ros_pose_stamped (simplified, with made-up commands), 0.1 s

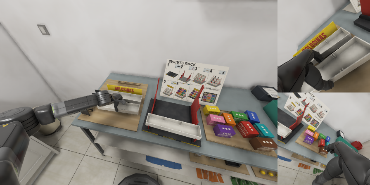R 166 -478 291, 0 0 -100, 95 -30 0, 96, tips 15 -12 123, 21 106 124, 4 106 125, -13 107 122, -28 104 102. L 544 195 45, 7 -1 -100, -99 12 -7, 65, tips 18 -2 124, 20 -83 126, 4 -82 125, -10 -40 66, -22 -39 60. Base. Camera 85 7 612, 73 7 -68, 9 -100 0
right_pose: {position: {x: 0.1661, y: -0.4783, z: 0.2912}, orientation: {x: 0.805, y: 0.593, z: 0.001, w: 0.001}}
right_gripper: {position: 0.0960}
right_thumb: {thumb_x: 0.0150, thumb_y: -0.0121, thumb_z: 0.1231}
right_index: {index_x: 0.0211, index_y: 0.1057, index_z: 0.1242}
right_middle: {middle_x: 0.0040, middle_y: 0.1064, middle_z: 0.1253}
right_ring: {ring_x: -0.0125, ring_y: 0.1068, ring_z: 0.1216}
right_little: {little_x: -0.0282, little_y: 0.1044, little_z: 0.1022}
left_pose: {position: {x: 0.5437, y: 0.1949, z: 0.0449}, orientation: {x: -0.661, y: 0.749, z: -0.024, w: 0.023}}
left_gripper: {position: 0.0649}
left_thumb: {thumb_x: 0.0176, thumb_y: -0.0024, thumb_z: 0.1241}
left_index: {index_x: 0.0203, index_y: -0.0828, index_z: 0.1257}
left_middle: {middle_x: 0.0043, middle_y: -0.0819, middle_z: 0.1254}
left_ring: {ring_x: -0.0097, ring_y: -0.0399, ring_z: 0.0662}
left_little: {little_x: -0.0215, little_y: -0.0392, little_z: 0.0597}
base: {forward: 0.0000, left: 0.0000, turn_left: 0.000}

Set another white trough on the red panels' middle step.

right_pose: {position: {x: 0.1660, y: -0.4782, z: 0.2912}, orientation: {x: 0.805, y: 0.593, z: 0.001, w: 0.001}}
right_thumb: {thumb_x: 0.0149, thumb_y: -0.0120, thumb_z: 0.1231}
right_index: {index_x: 0.0211, index_y: 0.1056, index_z: 0.1243}
right_middle: {middle_x: 0.0039, middle_y: 0.1063, middle_z: 0.1253}
right_ring: {ring_x: -0.0126, ring_y: 0.1067, ring_z: 0.1216}
right_little: {little_x: -0.0282, little_y: 0.1043, little_z: 0.1022}
left_pose: {position: {x: 0.5440, y: 0.1945, z: 0.0583}, orientation: {x: -0.661, y: 0.750, z: -0.025, w: 0.023}}
left_gripper: {position: 0.0504}
left_thumb: {thumb_x: 0.0181, thumb_y: -0.0197, thumb_z: 0.1234}
left_index: {index_x: 0.0198, index_y: -0.0744, index_z: 0.1246}
left_middle: {middle_x: 0.0050, middle_y: -0.0715, middle_z: 0.1234}
left_little: {little_x: -0.0209, little_y: -0.0393, little_z: 0.0598}
base: {forward: 0.0001, left: 0.0000, turn_left: 0.000}
